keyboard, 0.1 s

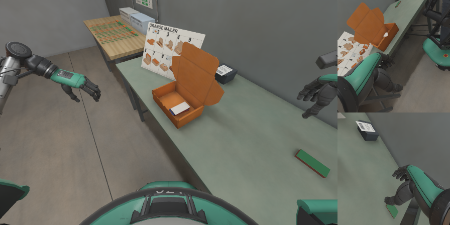R 440 272 241, 7 100 -4, 49 0 87, 70, tips 15 4 124, 21 89 126, 4 89 125, -13 90 122, -28 91 108. L -371 366 358, 1 100 -1, -100 1 -9, 70, tips 14 -4 125, 21 -90 126, 4 -89 126, -13 -90 122, -27 -90 109. Base. Head 0 48. Camera 1339, 0 79 61, 100 0 0

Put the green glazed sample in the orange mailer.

R> d18 f16 s14 e3 j1
